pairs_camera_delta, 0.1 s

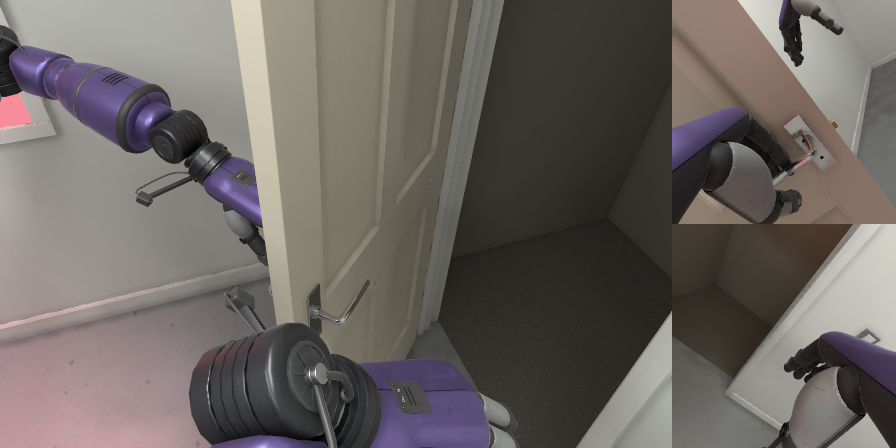R 83 290 648, 0 73 68, 95 -22 23, 168, tips 26 -19 216, 37 182 218, 7 183 219, -22 184 213, -49 181 180. L -99 88 1069, 34 79 51, -80 -5 60, 27, tips 26 -55 218, 37 -108 219, 7 -109 219, -22 -113 213, -48 -113 191. Camera 1808, -1 -73 -68

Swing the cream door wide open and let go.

R: position x=-1 y=-1 z=+0 rotation rx=+0.0 ry=+0.2 rz=-0.1 thumb thumb_x=+0 thumb_y=+0 thumb_z=+0 | L: position x=-43 y=-22 z=+28 rotation rx=+0.5 ry=+0.1 rz=+4.3 grip=+3 thumb thumb_x=+0 thumb_y=+2 thumb_z=+0 index index_x=+0 index_y=-2 index_z=+0 middle middle_x=+0 middle_y=-1 middle_z=-2 ring ring_x=+1 ring_y=+10 ring_z=-4 little little_x=+0 little_y=-2 little_z=+0
